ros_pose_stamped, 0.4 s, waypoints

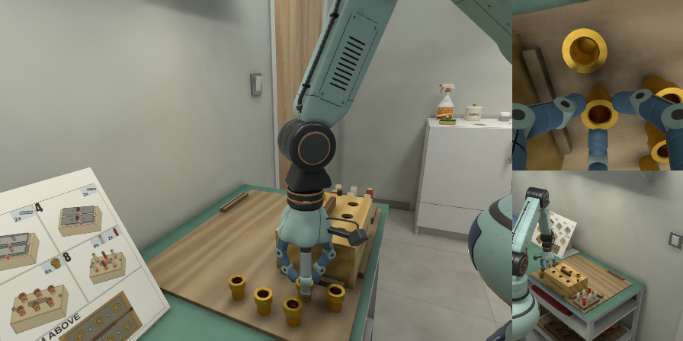R 293 348 53, 0 0 -100, 40 92 0, 27, tips 0 -20 147, 20 12 146, -18 11 147. Base. Camera 42 701 399, 68 -66 -30, -71 -71 -5
pose: {position: {x: 0.2928, y: 0.3480, z: 0.0533}, orientation: {x: -0.202, y: -0.979, z: -0.001, w: 0.002}}
gripper: {position: 0.0267}
thumb: {thumb_x: 0.0000, thumb_y: -0.0198, thumb_z: 0.1466}
index: {index_x: 0.0197, index_y: 0.0115, index_z: 0.1465}
middle: {middle_x: -0.0184, middle_y: 0.0110, middle_z: 0.1467}
base: {forward: 0.0000, left: 0.0000, turn_left: 0.000}

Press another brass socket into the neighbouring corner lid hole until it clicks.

pose: {position: {x: 0.2929, y: 0.3483, z: 0.0539}, orientation: {x: -0.202, y: -0.979, z: -0.001, w: 0.002}}
gripper: {position: 0.0093}
thumb: {thumb_x: 0.0000, thumb_y: 0.0103, thumb_z: 0.1276}
index: {index_x: -0.0161, index_y: -0.0092, index_z: 0.1186}
middle: {middle_x: 0.0186, middle_y: -0.0110, middle_z: 0.1167}
base: {forward: 0.0001, left: 0.0000, turn_left: 0.000}
